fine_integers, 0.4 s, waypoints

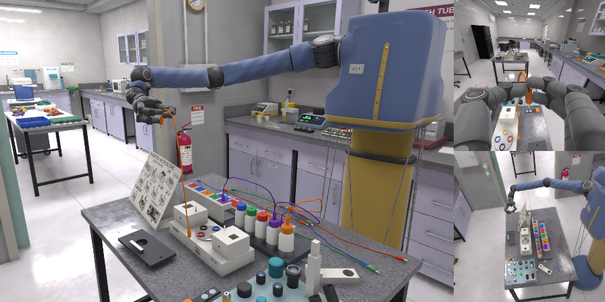R 903 -433 512, 22 96 -19, 97 -23 -1, 2, tips 0 -15 158, 15 5 160, -15 14 162. Base. Camera 1550 465 690, -71 -65 -27, -67 74 -1
90303,-43267,51175,-15304,-12042,-12584,164,0,-1473,15805,1517,454,16033,-1517,1429,16164,0,0,0

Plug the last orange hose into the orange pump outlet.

89859,-43672,52375,-15243,-10557,-14216,0,0,-779,15478,1517,-112,15653,-1517,585,15718,44,-33,-1
